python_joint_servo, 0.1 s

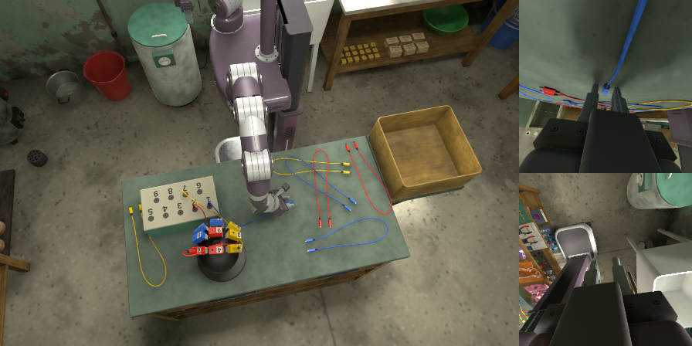R joints 51 1 41 124 0 14 -50, 208 -367 249, 0 0 -100, -1 -100 0, 26. L joints 86 76 16 90 -74 38 4, -52 487 22, -60 -16 -78, 26 -97 0, 26. Torso joints 848. Base. Camera 175 954 1446, -9 -40 -91, -98 21 1
right.servo_j([0.883, 0.015, 0.708, 2.172, 0.003, 0.249, -0.881])
right.gripper.move(0.026)
left.servo_j([1.504, 1.327, 0.280, 1.577, -1.292, 0.658, 0.064])
left.gripper.move(0.026)
torso.move(0.848)
base.move(0.000, 0.000, 0.000)

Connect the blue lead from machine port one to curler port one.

left.servo_j([1.502, 1.342, 0.280, 1.564, -1.293, 0.657, 0.068])
